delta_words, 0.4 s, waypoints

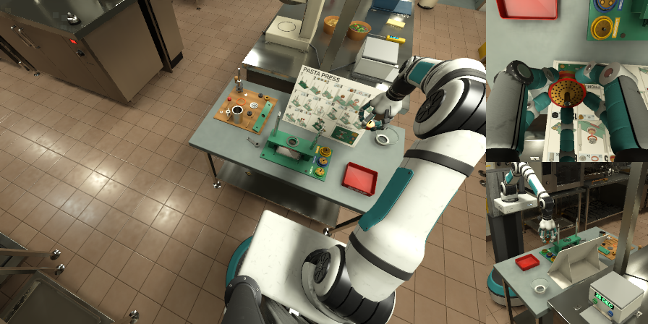R 541 646 536, 0 100 0, -20 0 98, 42, tips 0 -29 147, 28 -9 147, 17 24 147, -17 24 147, -28 -8 147. Base. Camera 890, 0 88 47, 100 0 0

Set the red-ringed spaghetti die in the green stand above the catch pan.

R left 89 up 43 away 15 tipaway 0 close 15t500510496i487504495m493489495r507490495l513504495 B500500500
